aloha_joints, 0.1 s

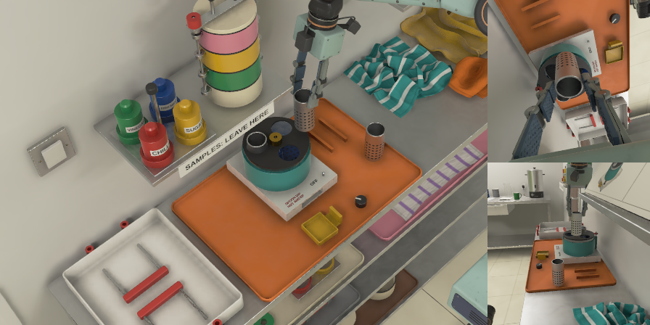R joints 33 51 55 72 -26 72 -69, 626 32 268, 1 26 -96, -100 9 1, 47. Torso joints 421. Base. Camera -203 831 1474, 50 -37 -78, -66 -75 -7
[0.581, 0.883, 0.959, 1.249, -0.446, 1.258, -1.210, 0.34, 0.421, 0.000, 0.000, 0.000]

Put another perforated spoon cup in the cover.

[0.455, 0.968, 0.936, 1.043, -0.476, 1.345, -1.261, 0.31, 0.421, 0.000, 0.000, 0.000]
